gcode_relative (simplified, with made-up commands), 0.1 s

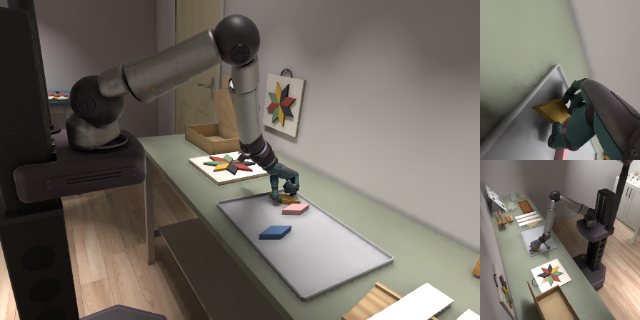R 586 -139 14, -1 -47 -88, 100 5 -3, 23, tips 16 20 106, 17 72 107, 6 44 71, -10 40 64, -21 39 57. Base. Camera -48 -748 465, 54 76 -35, 83 -55 8

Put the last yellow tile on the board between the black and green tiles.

G91 G1 X-0.1 Y2.2 Z11.1 A0.0 B0.0 C1.5 S7.9
M100 (thumb) 0.0 2.4 -0.2
M100 (index) 0.2 -1.7 -0.5
M100 (middle) 0.0 0.1 -2.3
M100 (ring) 0.0 0.0 -1.3
M100 (little) 0.5 0.0 -2.3
